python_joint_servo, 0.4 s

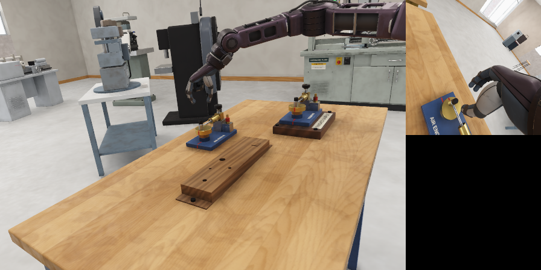R joints 102 49 -114 66 92 -43 16, 652 -328 164, 4 -2 -100, 100 6 4, 36, tips 12 15 104, 20 63 106, 5 63 106, -8 34 53, -18 33 48. Torso joints 680. Camera 504 569 379, 16 -92 -35, -99 -13 -10
arm.servo_j([1.784, 0.851, -1.983, 1.147, 1.604, -0.743, 0.281])
arm.gripper.move(0.036)
arm.move_thumb(0.012, 0.015, 0.104)
arm.move_index(0.020, 0.063, 0.106)
arm.move_middle(0.005, 0.063, 0.106)
arm.move_ring(-0.008, 0.034, 0.053)
arm.move_little(-0.018, 0.033, 0.048)
torso.move(0.680)

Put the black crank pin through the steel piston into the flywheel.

arm.servo_j([1.850, 0.871, -2.007, 1.192, 1.614, -0.781, 0.294])
arm.move_index(0.020, 0.064, 0.105)
arm.move_ring(-0.008, 0.034, 0.055)
arm.move_little(-0.018, 0.033, 0.049)
